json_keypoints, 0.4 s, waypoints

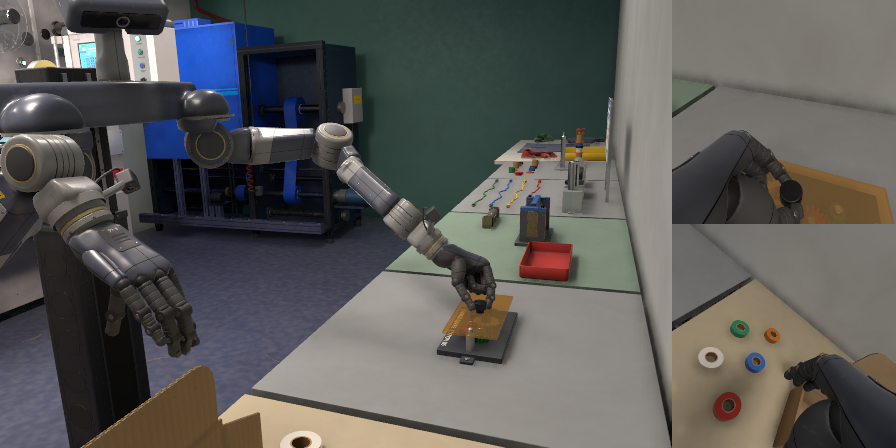R 398 -378 222, 0 0 -100, 100 0 0, 96, tips 15 -12 123, 21 106 124, 4 106 125, -13 107 122, -28 104 102. L 686 230 66, 34 -49 -80, -83 -56 -1, 10, tips 17 -28 124, 17 -61 125, 6 -45 63, -10 -43 56, -22 -41 51. Base. Camera 871 -863 493, -40 89 -23, 91 40 -5
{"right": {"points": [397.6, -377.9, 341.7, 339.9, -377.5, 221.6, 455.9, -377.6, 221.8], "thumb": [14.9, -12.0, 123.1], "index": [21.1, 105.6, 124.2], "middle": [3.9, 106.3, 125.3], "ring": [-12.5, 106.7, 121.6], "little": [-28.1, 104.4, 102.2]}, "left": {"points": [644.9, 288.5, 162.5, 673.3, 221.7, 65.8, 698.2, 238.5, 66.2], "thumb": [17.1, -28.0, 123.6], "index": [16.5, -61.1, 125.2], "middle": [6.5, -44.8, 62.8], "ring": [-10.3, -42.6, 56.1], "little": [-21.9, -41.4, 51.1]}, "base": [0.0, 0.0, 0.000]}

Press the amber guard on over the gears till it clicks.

{"right": {"points": [400.3, -377.1, 341.4, 342.0, -376.8, 221.5, 458.0, -376.8, 221.2]}, "left": {"points": [646.1, 287.0, 147.8, 677.1, 224.1, 49.9, 693.6, 235.4, 49.9], "thumb": [20.6, -67.5, 104.3], "index": [24.7, -19.6, 101.0], "middle": [6.4, -44.4, 63.2], "ring": [-10.2, -42.4, 56.1], "little": [-21.5, -41.4, 51.2]}, "base": [0.1, 0.1, 0.000]}
